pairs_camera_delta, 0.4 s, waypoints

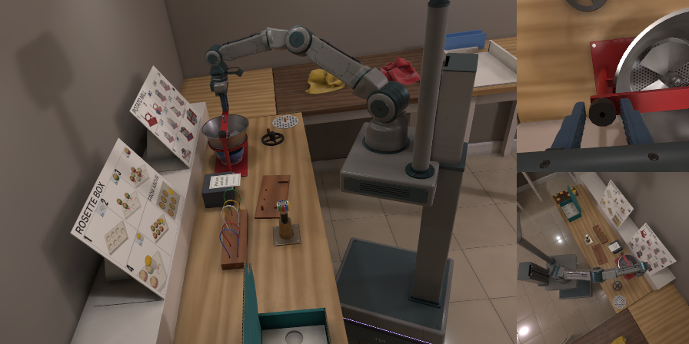R -141 -282 1793, 13 80 58, 0 59 -81, 39. Base. Camera 995, -13 -81 -58

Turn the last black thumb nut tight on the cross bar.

position x=+0 y=+1 z=+0 rotation rx=-7.3 ry=-44.8 rz=-32.6 | base forward=+0 left=+0 turn_left=+0.0
